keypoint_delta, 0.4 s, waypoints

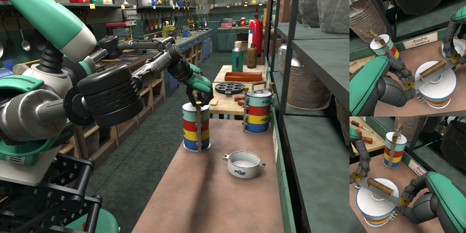R 68 296 836, -5 95 30, 99 0 16, 12, tips 15 33 123, 24 61 125, 7 59 124, -10 40 63, -21 39 57. L 57 296 967, -2 95 -30, -100 -1 6, 11, tips 16 -34 124, 24 -60 125, 6 -61 124, -10 -40 63, -21 -39 57. Base. Camera 507, -2 38 92, 100 6 0

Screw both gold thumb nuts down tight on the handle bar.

R471499510572501502540501467t504528488i497484494m499487494r500500496l500501496 L525500492471499532437498508t502475490i498514495m499512495r500500495l500500497 B500500500
